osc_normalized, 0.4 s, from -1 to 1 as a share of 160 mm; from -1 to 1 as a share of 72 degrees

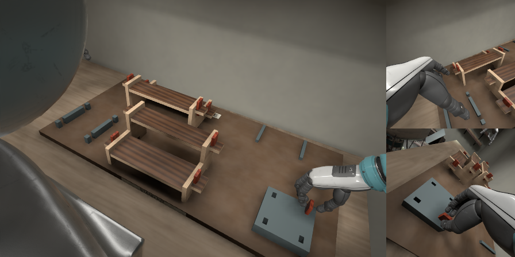R 482 -339 79, 1 -1 -100, 2 100 -1, 20, tips 15 29 124, 21 64 125, 4 63 125. L 447 340 237, 0 -46 -89, -100 -2 1, 67, tips 15 9 124, 15 -102 125, 6 -43 74. Camera 67 -211 547, 69 32 -65, 48 -87 8

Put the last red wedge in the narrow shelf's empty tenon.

[-0.002, -0.001, -0.004, -0.007, -0.001, 0.000, 0.87, 0.001, 0.019, 0.000, 0.000, -0.036, 0.000, 0.000, -0.035, 0.004, 0.000, 0.000, 0.000, 0.000, 0.000, 0.000, -0.39, 0.000, 0.000, 0.000, 0.000, 0.000, 0.000, 0.000, 0.000, 0.000]
